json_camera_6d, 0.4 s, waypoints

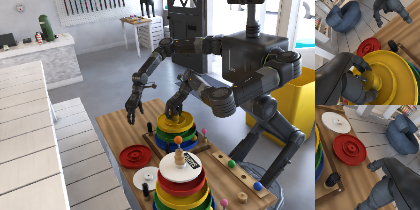R -116 70 1388, 10 87 48, -47 47 -75, 96, tips 15 -11 123, 24 105 125, 6 105 126, -10 40 66, -21 39 60. L 91 55 1293, 10 87 48, 91 -28 31, 41, tips 15 -18 124, 24 -74 126, 6 -74 125, -10 -40 66, -22 -39 60. Base. Camera 845, -10 -87 -48
{"right": {"position": [-0.116, 0.070, 1.388], "rotation": [0.874, 0.151, -0.461, -0.475, 0.465, -0.747], "gripper": 0.096, "thumb": [0.015, -0.011, 0.123], "index": [0.024, 0.105, 0.125], "middle": [0.006, 0.105, 0.126], "ring": [-0.010, 0.040, 0.066], "little": [-0.021, 0.039, 0.060]}, "left": {"position": [0.091, 0.055, 1.293], "rotation": [-0.400, -0.401, 0.824, 0.910, -0.277, 0.307], "gripper": 0.041, "thumb": [0.015, -0.018, 0.124], "index": [0.024, -0.074, 0.126], "middle": [0.006, -0.074, 0.125], "ring": [-0.010, -0.040, 0.066], "little": [-0.022, -0.039, 0.060]}, "base": [0.000, 0.000, 0.000]}

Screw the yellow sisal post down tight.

{"right": {"position": [-0.116, 0.070, 1.388], "rotation": [0.874, 0.152, -0.461, -0.475, 0.466, -0.747], "gripper": 0.096, "thumb": [0.015, -0.011, 0.123], "index": [0.024, 0.104, 0.124], "middle": [0.006, 0.105, 0.126], "ring": [-0.010, 0.040, 0.065], "little": [-0.021, 0.039, 0.059]}, "left": {"position": [0.091, 0.055, 1.292], "rotation": [-0.220, -0.445, 0.868, 0.970, -0.196, 0.145], "gripper": 0.024, "thumb": [0.016, -0.029, 0.122], "index": [0.023, -0.067, 0.124], "middle": [0.006, -0.069, 0.123], "ring": [-0.010, -0.040, 0.064], "little": [-0.022, -0.040, 0.058]}, "base": [0.000, 0.000, 0.000]}
